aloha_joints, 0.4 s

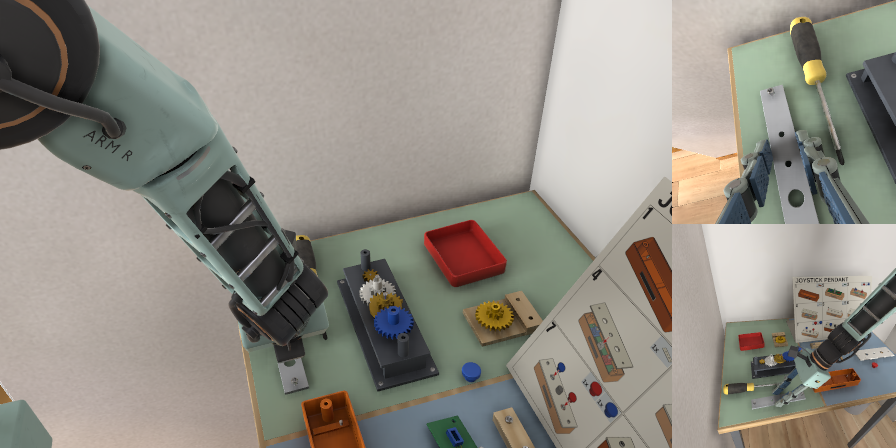R joints -2 35 19 129 75 24 35, 372 283 25, -1 58 -82, 100 2 0, 31. Torso joints 319. Base. Camera 362 -263 652, 14 76 -64, 97 -24 -7
[-0.036, 0.610, 0.338, 2.254, 1.303, 0.412, 0.611, 0.22, 0.319, 0.000, 0.000, 0.000]

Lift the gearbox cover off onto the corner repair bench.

[-0.036, 0.609, 0.338, 2.254, 1.303, 0.412, 0.612, 0.38, 0.319, 0.000, 0.000, 0.000]
